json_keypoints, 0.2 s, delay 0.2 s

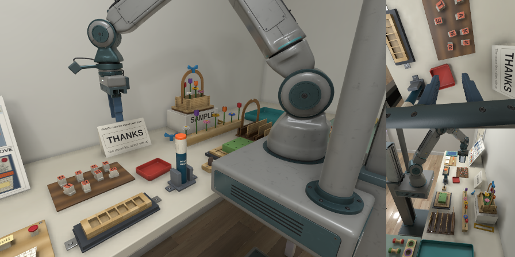R 462 328 209, 0 -1 -100, 99 -12 0, 40. Base. Camera -141 550 385, 71 -62 -34, -66 -75 0
{"arm": {"points": [461.8, 328.9, 329.3, 432.2, 331.2, 209.2, 492.1, 324.3, 209.4]}, "base": [0.0, 0.0, 0.000]}

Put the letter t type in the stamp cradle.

{"arm": {"points": [468.1, 437.4, 277.2, 439.8, 429.6, 157.0, 498.3, 444.2, 157.4]}, "base": [0.1, 0.0, 0.000]}
